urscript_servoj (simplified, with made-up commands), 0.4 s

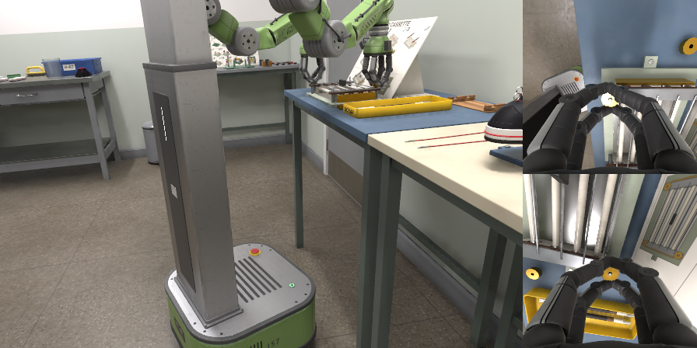R joints -13 22 12 82 113 156 132, 547 -89 888, 0 0 -100, 100 -10 0, 0, tips 19 -3 145, 18 4 146, -18 5 147, -18 -2 144. L joints -2 -10 51 74 64 -152 -136, 483 181 888, 0 0 -100, 92 -38 0, 0, tips 19 1 144, 18 -6 146, -18 -2 146, -18 7 147. Torso joints 729. Base. Camera -446 -997 1055, 46 81 -35, 86 -51 -6
right: servoj([-0.2297, 0.3812, 0.2093, 1.4331, 1.9719, 2.7207, 2.3009])
right: rq_move(255)
right: set_thumb([0.019, -0.003, 0.145])
right: set_index([0.018, 0.004, 0.146])
right: set_middle([-0.018, 0.005, 0.147])
right: set_ring([-0.018, -0.002, 0.144])
left: servoj([-0.0428, -0.1789, 0.8931, 1.2873, 1.1098, -2.6565, -2.3816])
left: rq_move(255)
left: set_thumb([0.019, 0.001, 0.144])
left: set_index([0.018, -0.006, 0.146])
left: set_middle([-0.018, -0.002, 0.146])
left: set_ring([-0.018, 0.007, 0.147])
set_torso([0.729])
set_base([0.000, 0.000, 0.0000])

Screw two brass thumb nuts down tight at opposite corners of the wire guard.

right: servoj([-0.2310, 0.3700, 0.2308, 1.4279, 1.9503, 2.7428, 2.3778])
right: rq_move(243)
right: set_thumb([0.018, -0.015, 0.146])
right: set_index([0.018, 0.015, 0.147])
right: set_middle([-0.018, 0.015, 0.146])
right: set_ring([-0.018, -0.015, 0.146])
left: servoj([-0.0491, -0.1921, 0.9114, 1.2860, 1.1038, -2.6525, -2.4753])
left: rq_move(242)
left: set_thumb([0.018, 0.015, 0.146])
left: set_index([0.018, -0.015, 0.146])
left: set_middle([-0.018, -0.014, 0.147])
left: set_ring([-0.018, 0.015, 0.146])
set_base([0.000, 0.000, 0.0002])
